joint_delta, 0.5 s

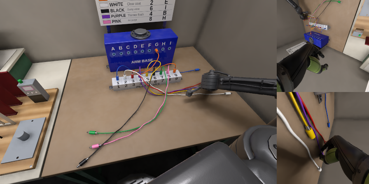R joints 85 93 -113 115 19 -77 52, 335 -609 12, -28 -66 -70, 92 -39 0, 1, tips 15 36 123, 16 60 124, 6 43 71, -10 41 63, -22 40 57. L joints 133 10 -123 22 -30 89 52, 635 165 482, 81 2 -59, 38 75 54, 14, tips 15 -26 124, 15 -68 125, 6 -43 74, -10 -41 66, -22 -40 59. Torso joints 389. Base. Head -26 49. Camera 92 -36 505, 59 -29 -75, -44 -90 0

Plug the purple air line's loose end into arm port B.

R499500499498502503500499t504521491i504478490m500500494r500501494l501501497 L499498500495500502499499t500500500i500500500m500500500r500500500l500500500 B500500500 E501500
